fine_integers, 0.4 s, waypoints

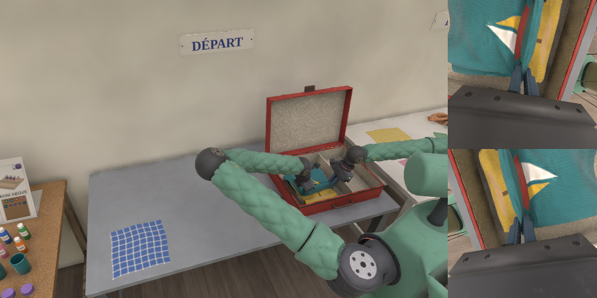R 593 -183 88, 13 35 -93, 99 -12 9, 8. L 605 -41 90, 5 -37 -93, -99 9 -9, 8. Base. Camera -199 786 1192, 71 -33 -62, -41 -91 1
59264,-18307,8771,-21726,-19542,-4975,753,60515,-4071,8962,19351,-21528,4586,807,0,0,0

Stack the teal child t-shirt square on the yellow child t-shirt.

59256,-18326,8763,-21778,-19559,-4950,2353,60516,-4046,8954,19376,-21501,4551,2407,-6,-58,-2
